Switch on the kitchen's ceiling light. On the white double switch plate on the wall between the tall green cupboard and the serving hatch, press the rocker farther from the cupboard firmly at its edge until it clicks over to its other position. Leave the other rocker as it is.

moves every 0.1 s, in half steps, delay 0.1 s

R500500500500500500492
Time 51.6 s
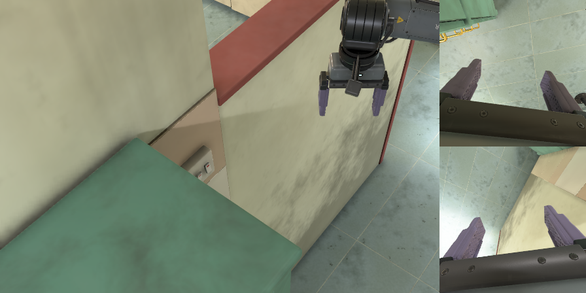C550 R552683424499600499400499508094e626648428 L551840354500600500590500544094e560793272

R496502500496504498500
R490508499491510494484
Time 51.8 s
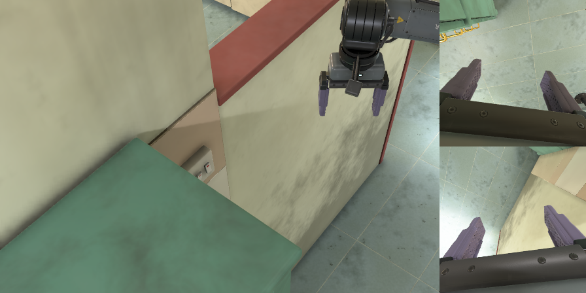C550 R552683424499600498400499508094e626648428 L551840354500600500590500544094e560793272

R482512497485518491500
R474514495479524489493
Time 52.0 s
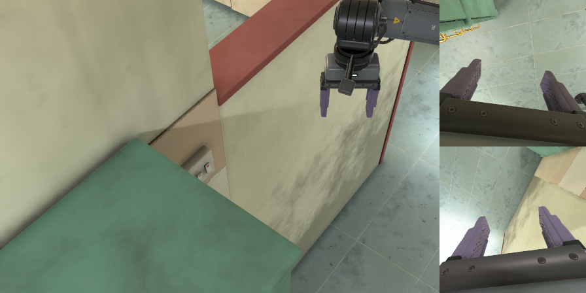C550 R551684424502600494401503513078e625649429 L551840354500600500590500544094e560793272

R470516493478526490500
R469514491477526493492
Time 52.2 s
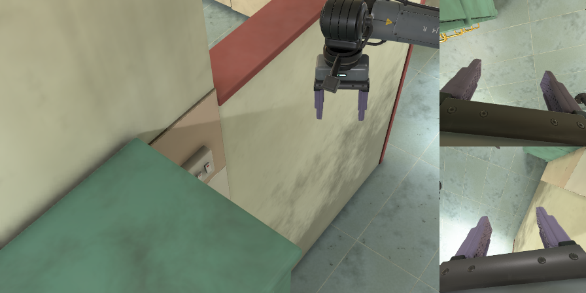C550 R548686424505599485403509522071e623652431 L551840354500600500590500544094e560793272

R464514492476528496500
R461514491476528499492
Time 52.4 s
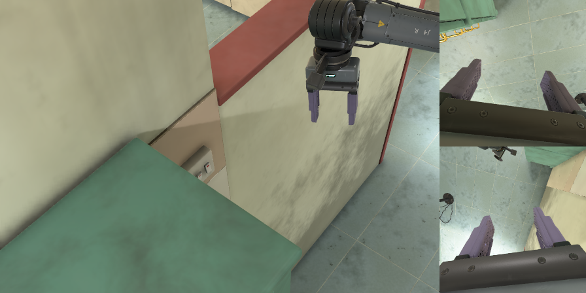C550 R544687422506597476406514531063e620655433 L551840354500600500590500544094e560793272

R459514490477528500500
R457514491479530501492
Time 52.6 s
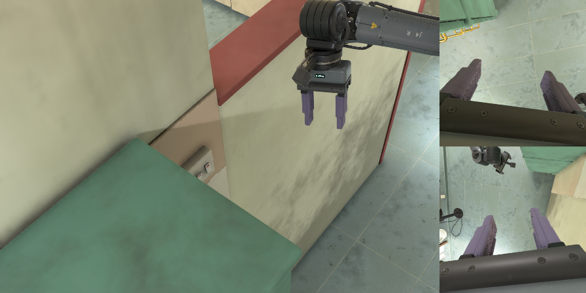C550 R539689421504594466410518540055e618658435 L550840354500600500590500544094e560793272

R455516492480532503500
R454518493483532506492
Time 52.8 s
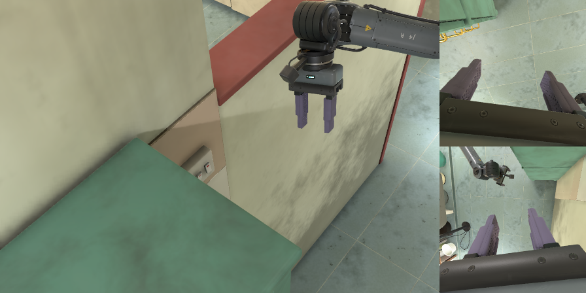C550 R535690420499591459415521549047e616661436 L550840354500600500590500544094e560793272

R453520496487534506500
R451520497490534506500
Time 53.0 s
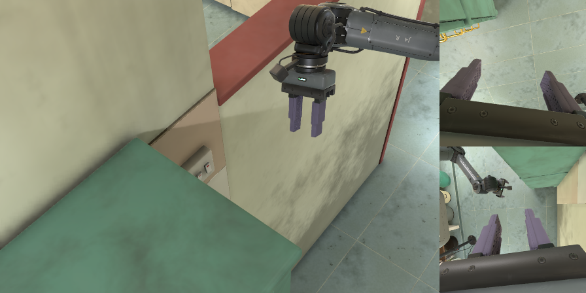C550 R529693420492588454422523558039e614662436 L551840354500600500590500544094e560793272

R464514499493526507500e506480482
Re520472487
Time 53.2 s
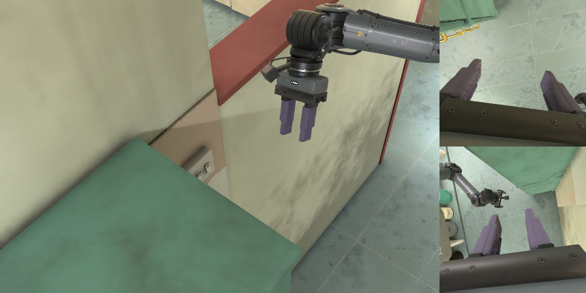C550 R524695419484586452429524566039e613662435 L550840354500600500590500544094e560793272

Re526472493
Re525476494
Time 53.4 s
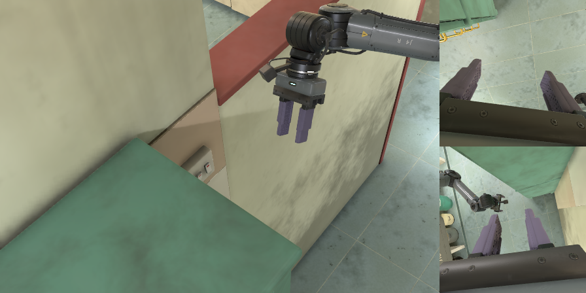C550 R523695419482586452430524568039e615659433 L551840354500600500590500544094e560793272

R500500500500500500500e521480496
Re520484497
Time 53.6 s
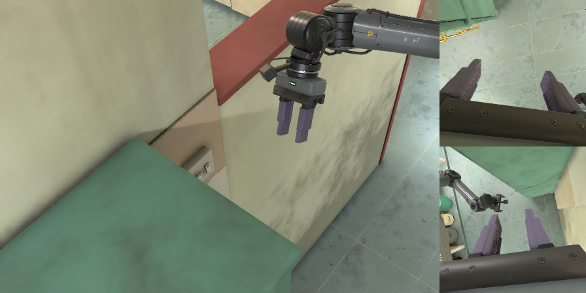C550 R523695419482586452430524568039e618656433 L551840354500600500590500544094e560793272

hold
Re514488496
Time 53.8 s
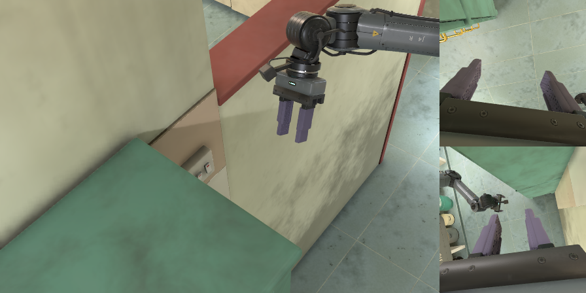C550 R523695420482586452430524568039e620655433 L551840354500600500590500544094e560793272

hold
hold
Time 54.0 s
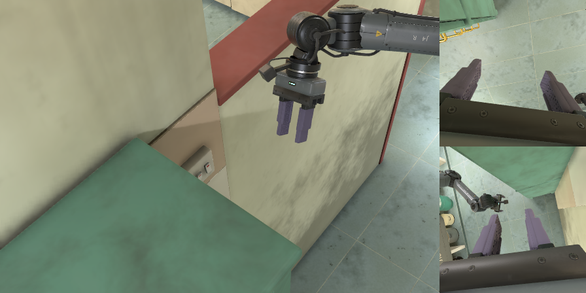C550 R523695419482586452430524568039e621654432 L550840354500600500590500544094e560793272

Re509494499
hold
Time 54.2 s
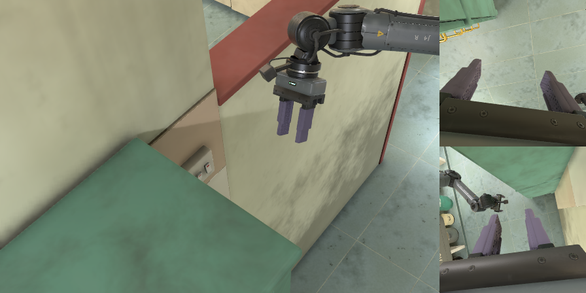C550 R523695420482586452430524568039e622653432 L551840354500600500590500544094e560793272

hold
hold
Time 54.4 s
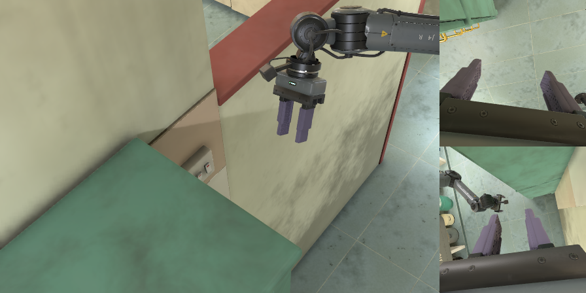C550 R523695419482586452430524568039e623653432 L551840354500600500590500544094e560793272

hold
Re490502495
Re483506492
Re477508489
R493504500500506500492e473516491
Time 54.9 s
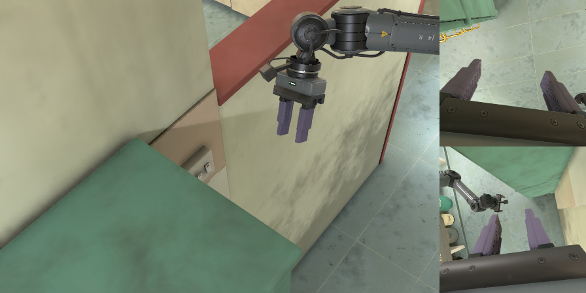C550 R523695419482586452430523568039e623652432 L551840354500600500590500544094e560793272

R475514501498520504500e492502495
R463526504496534505484e510494501
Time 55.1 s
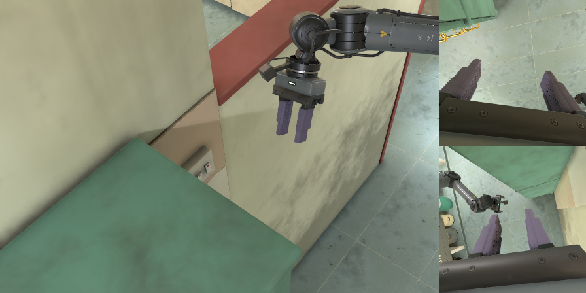C550 R522695420481586452431523569039e622653432 L551840354500600500590500544094e560793272

R459530506497536507500e482536532
R461530510502536508486e476548541
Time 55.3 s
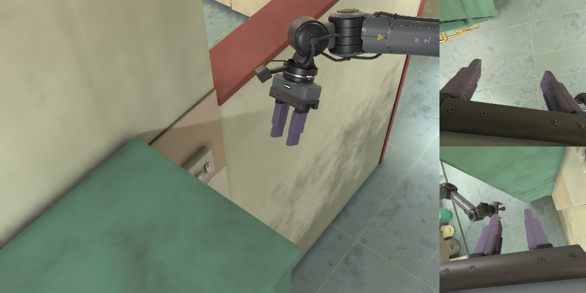C550 R518698420474585454440523576030e622652432 L550840354500600500590500544094e560793272

R466540514504544507500e483546541
R471548518508548505493
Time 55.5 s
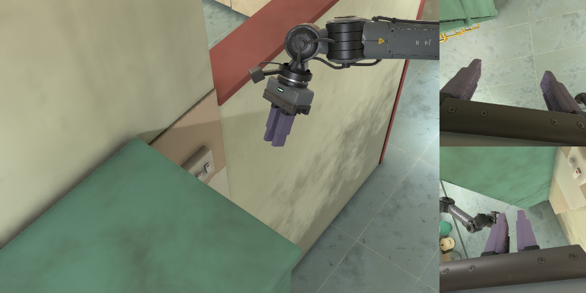C550 R513700420466583455446522581016e620656435 L550840354500600500590500544094e560793272

R473542517509542504500
R469532514509538506493
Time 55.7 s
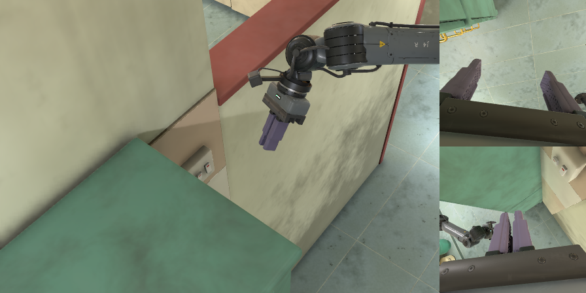C550 R510705422457583464462519590007e619660439 L551840354500600500590500544094e560793272

R469532514510536508500
R472532515510534508500
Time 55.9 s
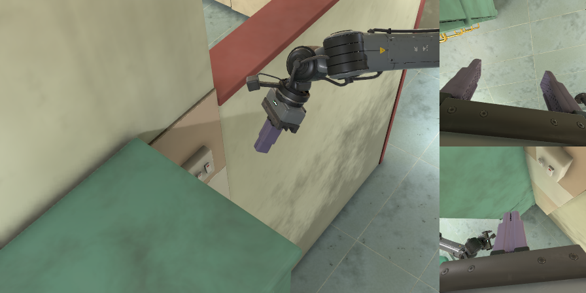C550 R506709423451583474475515596000e619661440 L550840354500600500590500544094e560793272

R471530513510534508500
R472528515509534511500
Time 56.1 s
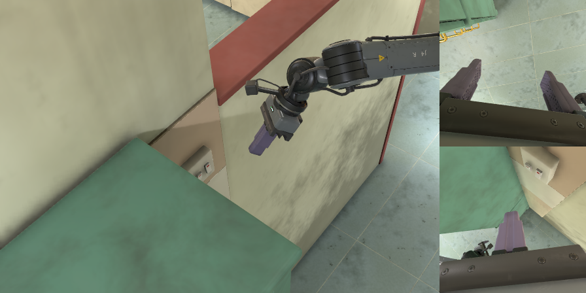C550 R503712425446582483487511599000e618662440 L551840354500600500590500544094e560793272

R473528514510534513500
R472528512510534513500
